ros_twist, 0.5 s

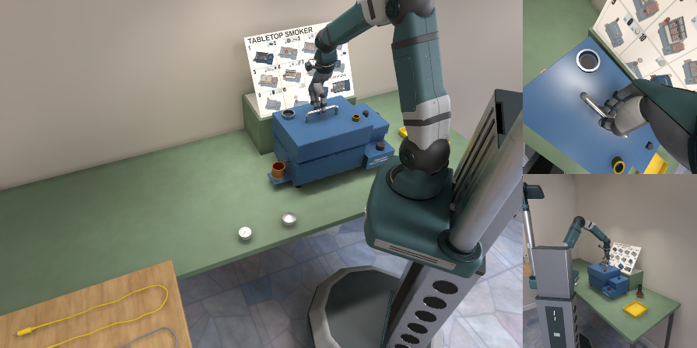R 394 -279 268, -45 40 -80, 60 -53 -60, 7, tips 16 36 124, 24 59 125, 7 59 124. Base. Camera 144 760 960, 31 -65 -69, -91 -41 -3

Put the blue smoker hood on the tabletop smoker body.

twist: {linear: {x: 0.009, y: -0.007, z: -0.029}, angular: {x: 0.00, y: 0.00, z: 0.00}}
gripper: {position: 0.000}
thumb: {thumb_x: -0.001, thumb_y: -0.001, thumb_z: 0.002}
index: {index_x: 0.000, index_y: 0.002, index_z: 0.001}
middle: {middle_x: 0.000, middle_y: 0.000, middle_z: 0.000}
cmd_vel: {linear: {x: 0.000, y: 0.000}, angular: {z: 0.000}}
